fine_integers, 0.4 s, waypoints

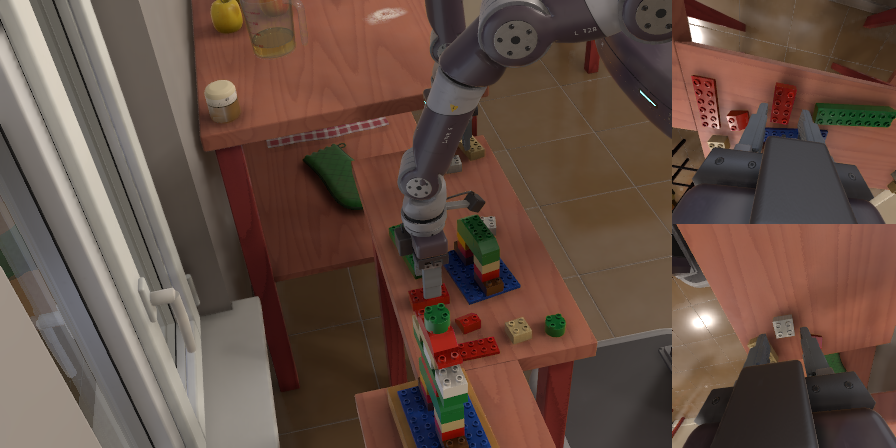R 345 -296 820, 0 1 -100, 100 -4 0, 45. L 478 46 811, 0 0 -100, 3 -100 0, 45. Base. Camera 656 958 1759, -3 -75 -65, -98 15 -12
34549,-29557,82005,-22610,-21688,-45,4515,47759,4610,81058,-31409,-511,-30,4515,0,0,0

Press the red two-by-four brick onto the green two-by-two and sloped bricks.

34505,-29674,80992,-22746,-21638,-37,4515,47770,4655,81022,-31433,-511,-50,4515,7,7,0
